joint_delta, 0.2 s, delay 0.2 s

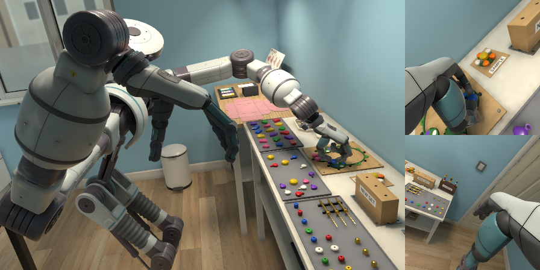R joints 16 82 65 97 87 -105 0, 476 -703 1299, 0 0 -100, 100 0 0, 119, tips 21 -14 152, 30 130 154, 6 130 155. L joints 126 24 -112 86 62 -53 69, 879 -1 889, -1 1 -100, -99 14 1, 6, tips 24 -38 133, 27 -74 136, 9 -55 78. Torso joints 411. Camera 611 -1231 1546, -19 91 -37, 98 15 -13

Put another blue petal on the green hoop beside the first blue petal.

R500500500499500500500500t500500500i500500500m500500500 L493502500500486509505494t501492497i501507497m500500501
